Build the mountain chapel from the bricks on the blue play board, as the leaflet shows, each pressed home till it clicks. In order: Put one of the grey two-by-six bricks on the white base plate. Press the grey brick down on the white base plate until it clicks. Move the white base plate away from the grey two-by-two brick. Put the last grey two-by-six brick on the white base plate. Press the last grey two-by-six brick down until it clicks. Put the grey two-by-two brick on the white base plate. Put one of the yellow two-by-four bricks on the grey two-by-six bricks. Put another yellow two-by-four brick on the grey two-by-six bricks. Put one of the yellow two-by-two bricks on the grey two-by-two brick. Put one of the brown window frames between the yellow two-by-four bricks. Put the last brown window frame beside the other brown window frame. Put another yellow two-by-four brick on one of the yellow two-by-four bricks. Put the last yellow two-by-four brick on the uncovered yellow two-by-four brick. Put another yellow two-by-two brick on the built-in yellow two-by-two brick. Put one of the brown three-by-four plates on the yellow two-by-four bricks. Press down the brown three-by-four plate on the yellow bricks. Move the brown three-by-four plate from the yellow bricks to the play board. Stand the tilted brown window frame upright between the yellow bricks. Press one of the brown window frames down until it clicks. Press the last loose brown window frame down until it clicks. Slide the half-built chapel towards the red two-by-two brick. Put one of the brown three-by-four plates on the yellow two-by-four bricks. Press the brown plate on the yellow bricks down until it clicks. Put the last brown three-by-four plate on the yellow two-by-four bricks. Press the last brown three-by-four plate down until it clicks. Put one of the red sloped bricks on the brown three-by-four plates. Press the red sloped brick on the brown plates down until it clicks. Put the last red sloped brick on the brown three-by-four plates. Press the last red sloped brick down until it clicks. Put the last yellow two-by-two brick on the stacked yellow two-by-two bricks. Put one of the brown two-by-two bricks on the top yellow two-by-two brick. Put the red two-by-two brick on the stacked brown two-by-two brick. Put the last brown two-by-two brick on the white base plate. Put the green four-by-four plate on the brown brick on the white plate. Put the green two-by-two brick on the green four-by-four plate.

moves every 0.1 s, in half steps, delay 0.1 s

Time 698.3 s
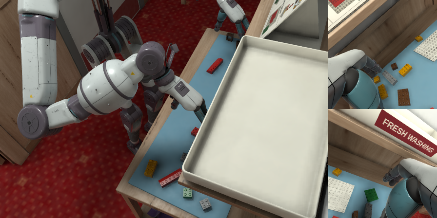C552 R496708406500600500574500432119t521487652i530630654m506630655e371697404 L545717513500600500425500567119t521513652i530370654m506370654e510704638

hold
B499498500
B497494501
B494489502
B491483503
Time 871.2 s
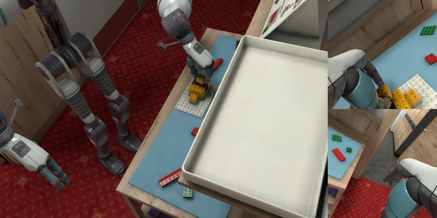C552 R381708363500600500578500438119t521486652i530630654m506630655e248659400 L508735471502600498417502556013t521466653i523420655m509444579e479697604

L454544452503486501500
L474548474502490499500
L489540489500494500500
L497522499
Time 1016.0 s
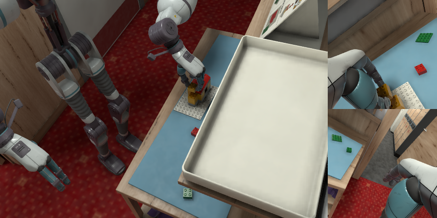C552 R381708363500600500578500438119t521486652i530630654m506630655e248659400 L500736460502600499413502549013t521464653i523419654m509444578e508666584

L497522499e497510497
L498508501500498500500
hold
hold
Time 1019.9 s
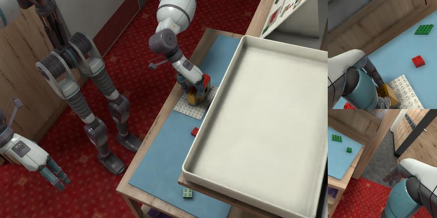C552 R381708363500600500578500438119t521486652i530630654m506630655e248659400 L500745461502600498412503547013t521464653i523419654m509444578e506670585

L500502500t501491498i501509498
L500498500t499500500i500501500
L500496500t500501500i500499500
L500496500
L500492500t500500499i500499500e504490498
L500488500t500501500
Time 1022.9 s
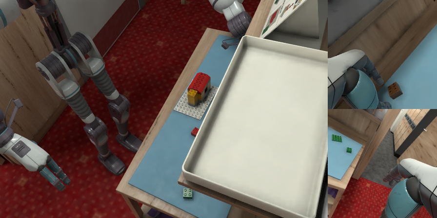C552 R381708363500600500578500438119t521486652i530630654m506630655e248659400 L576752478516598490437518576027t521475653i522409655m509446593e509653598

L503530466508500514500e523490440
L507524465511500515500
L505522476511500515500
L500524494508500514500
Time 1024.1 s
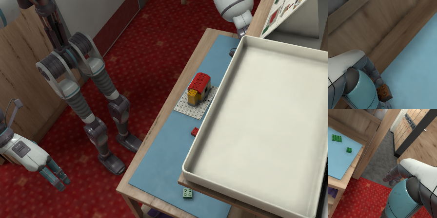C552 R381708363500600500578500438119t521486652i530630654m506630655e248659400 L576761472502600498436502577026t521475653i522411655m509446593e514651582

Lt500495500i500505500
Lt500495500i500505500
Li500505500
Lt500495500i501505500
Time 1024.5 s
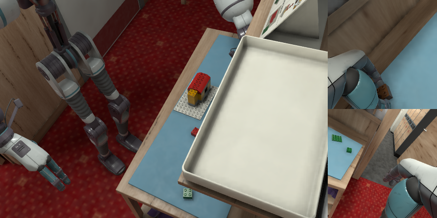C552 R381708363500600500578500438119t521486652i530630654m506630655e248659400 L576761472502600498436502577016t521468653i523418655m509446593e514651582

Lt501496499i501504499
L500500500t501489497i502511497m500500497
Lt502482495i503517495m500501496
Lt502480494i503519494
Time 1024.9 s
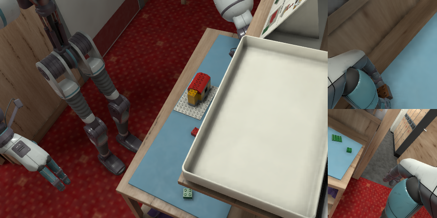C552 R381708363500600500578500438119t521486652i530630654m506630655e248659400 L576761472502600498436502577014t521466653i524419655m509446591e514651582

L497498499500498500500t502480495i503520494m500500496
L488486498497496493500m500500496
L478470499492494486500m500500496
L452458494492490486500m500500496
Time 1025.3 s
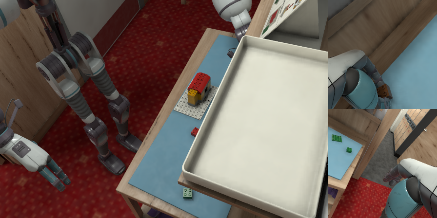C552 R382708363500600500578500438119t521486652i530630654m506630655e248659400 L574759471505600497435506575012t521466653i524420655m509446586e513651584

L430452488494486492500
L412454483497486499500m500500496e491500530
L407456481502488506500
L402458479506488508500m500499497
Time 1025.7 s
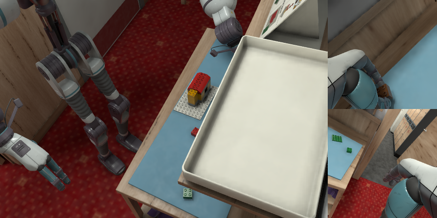C552 R381708363500600500578500438119t521486652i530630654m506630655e248659400 L556747468509599494427511568012t521466653i524420655m509446581e510653594

L400460479507488510500
L399462482504488509500
L397462483504488509500t503481495m500499499e505498487
L395466483505490507500e507500482
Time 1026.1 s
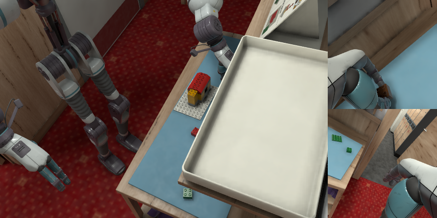C552 R381708363500600500578500438119t521486652i530630654m506630655e248659400 L535739464504600497421505561013t521466653i524420655m509445579e510653593

L395466483504490505500e505506476
L393472484503490503500e504514472
L395476483503490501500e504518464
L401490487503490501500e504526459
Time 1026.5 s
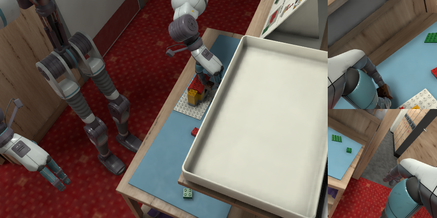C552 R381708363500600500578500438119t521486652i530630654m506630655e248659400 L512732461503600498416503554013t521466653i524420655m509444579e511655588

L415500488503490501500e502528458
L440516493503492501500
L467524494503494501500
L487522499
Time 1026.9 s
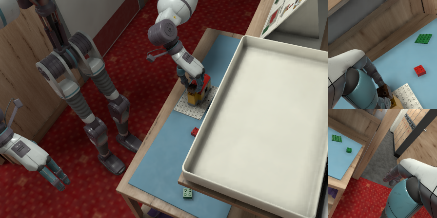C552 R381708363500600500578500438119t521486652i530630654m506630655e248659400 L499735459503600499413503549013t521466653i524420655m509444579e511661581

hold
L500500500
hold
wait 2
L502506504500498500500
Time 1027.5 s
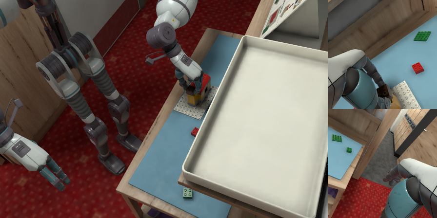C552 R381708363500600500578500438119t521486652i530630654m506630655e248659400 L499735459502600500413502549013t521466653i524420655m509444579e511662581

L503510507500496500500
L504512509500496500500
L504510509499496498500
L503510507
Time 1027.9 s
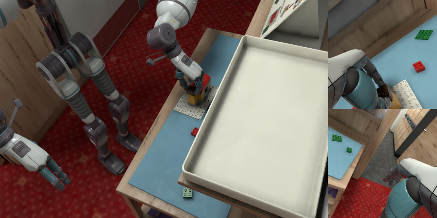C552 R381708363500600500578500438119t521486652i530630654m506630655e248659400 L499737460502600500412502547013t521466653i524420655m509444579e510663581

L502506504
L501504502
L501502502
L501504502
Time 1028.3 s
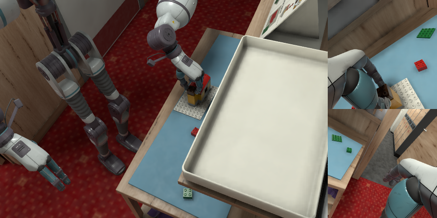C552 R381708363500600500578500438119t521486652i530630654m506630655e248659400 L500739461503600499411503546013t521466653i524420655m509444579e510663582

L500506500t504481495
hold
hold
L500502500
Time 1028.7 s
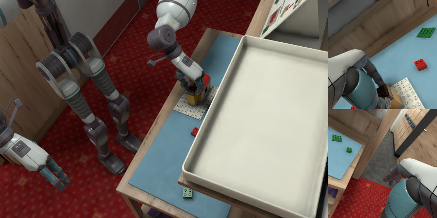C552 R381708363500600500578500438119t521486652i530630654m506630655e248659400 L500739461503600499411503546013t522466653i524420655m509444579e509663582

hold
L500504500
L500510500498500501500
L501516502497500503500
L501520502497500503500
L500524500
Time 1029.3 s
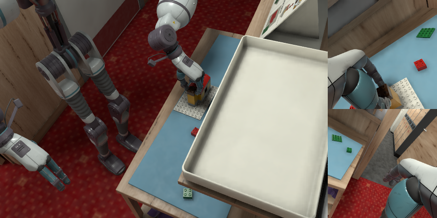C552 R381708363500600500578500438119t521486652i530630654m506630655e248659400 L500740461502600498411503546013t522466653i524420655m509444579e509664583

hold
Lt501481495
L500514500
L501510502
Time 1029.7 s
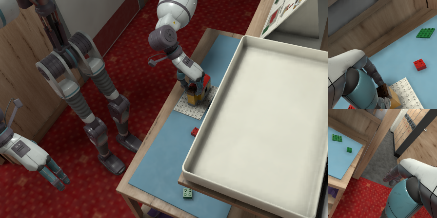C552 R381708363500600500578500438119t521486652i530630654m506630655e248659400 L500741461502600497411503546013t521465653i524420655m509444579e509664584

L501506502e504496498
L500502500
hold
hold
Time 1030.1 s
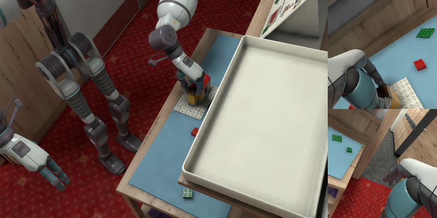C552 R381708363500600500578500438119t521486652i530630654m506630655e248659400 L500740461502600497411503546013t521466653i524420655m509444579e509663584

hold
hold
L500500500t502485496i502515496
L501498502t500495499i500505499
L500496500t500501500i500499500
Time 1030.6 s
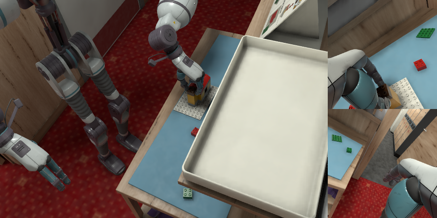C552 R381708363500600500578500438119t521486652i530630654m506630655e248659400 L500740461502600497411503546013t521466653i524420655m509444579e509663584

L500494500
L500492500
L499492498t500501500i500500499
L493488490500502500500t500503500i500498500
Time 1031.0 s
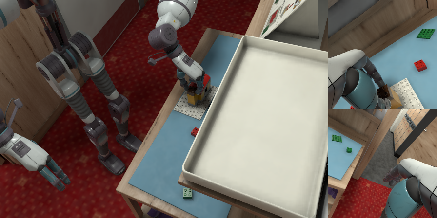C552 R381708363500600500578500438119t521486652i530630654m506630655e248659400 L500739461502600497411503546016t521468653i524418655m509444579e510663584

L486488478500504500500t500507500i499493500m500501504
L477506460502508499500t500507500i498491500m500500507
L470528445502510499500i499494500m500500507e503524440
L481542430502512499500m500500507e501526430
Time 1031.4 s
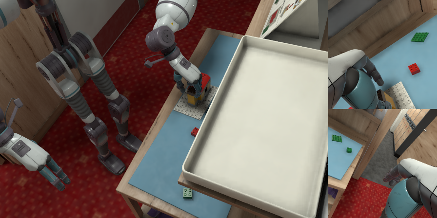C552 R381708363500600500578500438119t521486652i530630654m506630655e248659400 L496739455502600498413503550026t521474653i522410655m509445584e510664579

L496542419500514500500m500501506e498524429
L510540420500514500500t501500500m500501505e499520435
L518538429500514500500m500500503e497514442
L520530444500510500500
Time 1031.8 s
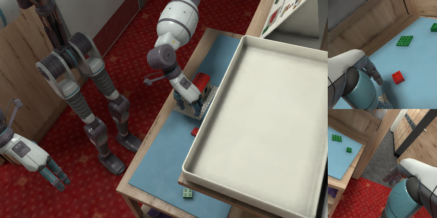C552 R381708363500600500578500438119t521486652i530630654m506630655e248659400 L497749437502600499419502559028t521475653i522409655m509446592e510670561

L517522458498506501500m500500501
L509514479498504501500
hold
L501500502
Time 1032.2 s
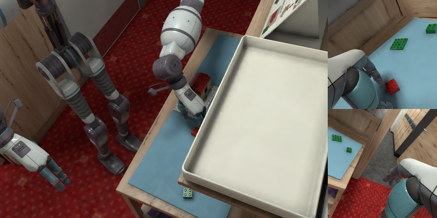C552 R381708363500600500578500438119t521486652i530630654m506630655e248659400 L499752431501600499421502562028t522475653i522409655m509446593e510671556

hold
L500502500
hold
L499500498
L499500498
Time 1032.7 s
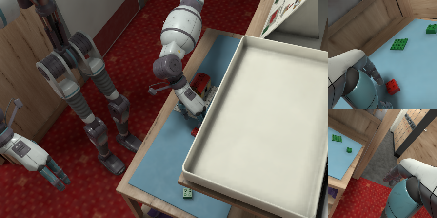C552 R381708363500600500578500438119t521486652i530630654m506630655e248659400 L499752431501600499421502562028t522475653i522409655m509446593e509671557

hold
hold
L505508485
L509516470499498498500
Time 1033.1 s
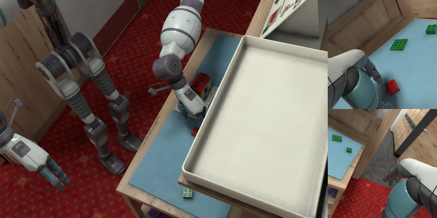C552 R381708363500600500578500438119t521486652i530630654m506630655e248659400 L499752431502600499421502562028t522475653i522409655m509446593e509671557

L509526464
L506532469e494512466
L506532482500500500500
L502526495
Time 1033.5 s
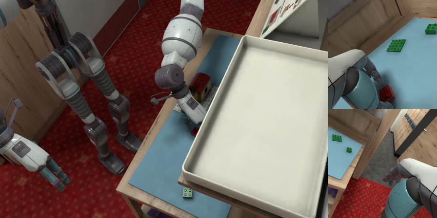C552 R381708363500600500578500438119t521486652i530630654m506630655e248659400 L501759423502600499421502561028t522475653i522409655m509446593e508674549

L500516500
hold
hold
L500500500
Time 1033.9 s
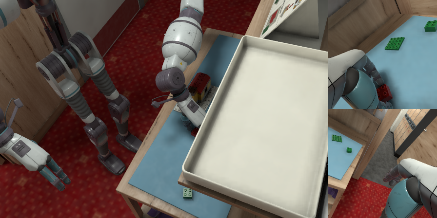C552 R381708363500600500578500438119t521486652i530630654m506630655e248659400 L501761423502600499421502561028t522475653i522409655m509446593e507676549

Lt500498500i500502500
Lt500495500i500505500
Li500505500
Lt499496500i500505500
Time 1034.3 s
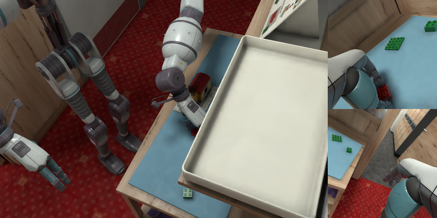C552 R381708363500600500578500438119t521486652i530630654m506630655e248659400 L501761423502600499421502561023t522472653i522412655m509446593e507676549

Lt500496500i501505500
Li501505500
Lt500496500i500505500
Lt500496500i500505500
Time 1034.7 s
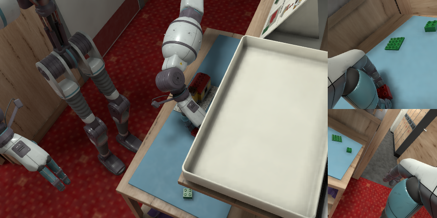C552 R381708363500600500578500438119t521486652i530630654m506630655e248659400 L501761423502600499421502561015t521468653i523418655m509446593e507676549

Lt500497499i500504499
Lt501490498i502510497m500500497
Lt502483495i503517494m500501496
Lt502480494i503518494
L500496500t502480495i503518495m500500496
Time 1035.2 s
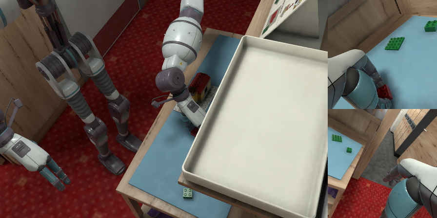C552 R381708363500600500578500438119t521486652i530630654m506630655e248659400 L501761423502600499421502561014t522467653i524421654m509446590e507676549

L501482502m500500496
L500462504500498500500m500500496
L498444516500496500500i502519494m500500496
L496432528500496500500e517468525
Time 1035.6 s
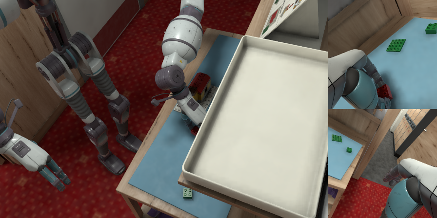C552 R381708363500600500578500438119t521486652i530630654m506630655e248659400 L501755424502600498420503560012t521466653i524420655m509446585e509673551

L495428544502496499500m500500496e518462538
L493428560503494501500e515462550
L493434570501492502500e512466560
L493442577501492502500m500499498e511468567
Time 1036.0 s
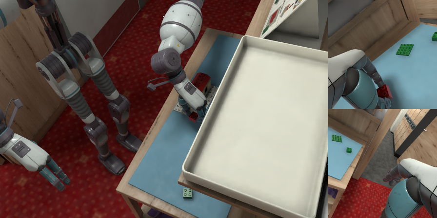C552 R381708363500600500578500438119t521486652i530630654m506630655e248659400 L500739435502600498418503557013t521466653i523420655m509446581e512665562

L498452583503492501500e506470571
L503456584502492499500e501468575
L505472578502492499500e497472571
L505488569503492501500
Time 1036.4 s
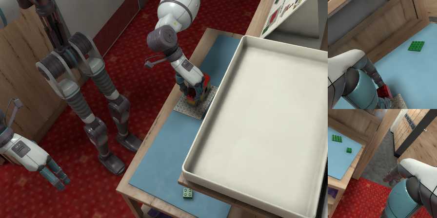C552 R381708363500600500578500438119t521486652i530630654m506630655e248659400 L499730450503600498415503553013t521466653i523420655m509445579e513660574

L502506547
L502516525501496502500
L501514508
L501506502
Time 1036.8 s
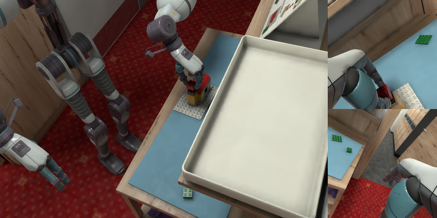C552 R381708363500600500578500438119t521486652i530630654m506630655e248659400 L500730461502600499413502549013t521466653i523420655m509445579e511659584

L500500500502500499500
hold
L500500500
hold
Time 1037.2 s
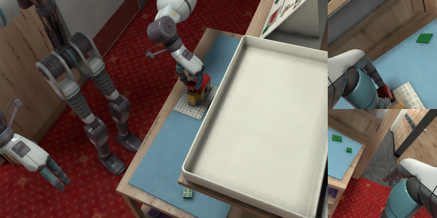C552 R381708363500600500578500438119t521486652i530630654m506630655e248659400 L500731461502600499413502549013t521466653i523420655m509445579e511659584

hold
L500504500
L500510500500498500500
L500512500
L500512500497498499500
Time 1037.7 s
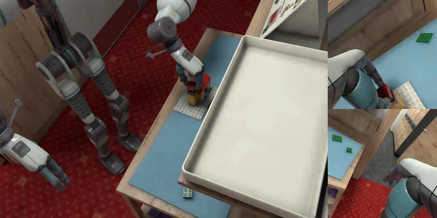C552 R381708363500600500578500438119t521486652i530630654m506630655e248659400 L500732461502600499412502548013t521466653i523420655m509445579e511660583

L500510500
L500508500
L500506500
L500508500
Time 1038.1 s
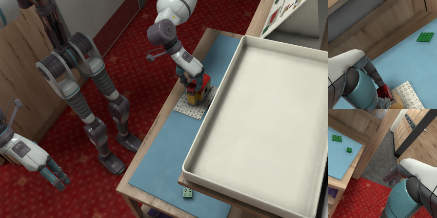C552 R381708363500600500578500438119t521486652i530630654m506630655e248659400 L500734461503600498412503548013t521466653i523420655m509445579e510661583

hold
hold
L501510502499500503500
L501516502
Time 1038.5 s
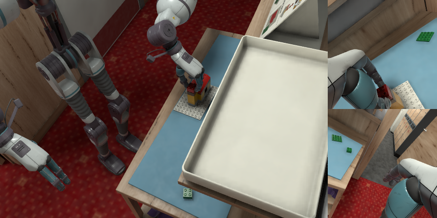C552 R381708363500600500578500438119t521486652i530630654m506630655e248659400 L500734461503600498412503548013t521466653i523420655m509445579e510661583

L501522502
L500522500
L500520500
hold
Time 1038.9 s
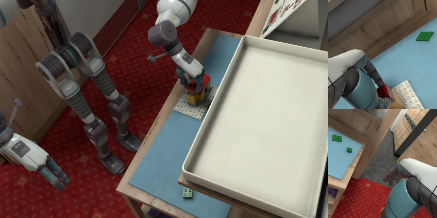C552 R381708363500600500578500438119t521486652i530630654m506630655e248659400 L500736461502600497412503547013t521466653i523420654m509445579e510662584

L501516502501500502500
L501510502e502498499
L500506500e504496498
L500504500500500500500
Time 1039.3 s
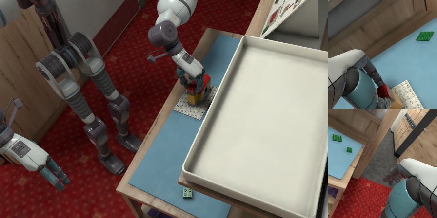C552 R381709363500600500578500438119t521486652i530630654m506630655e248659400 L500736461501600497412502547013t521466653i523421654m509445579e510661584

hold
L498504501
hold
hold
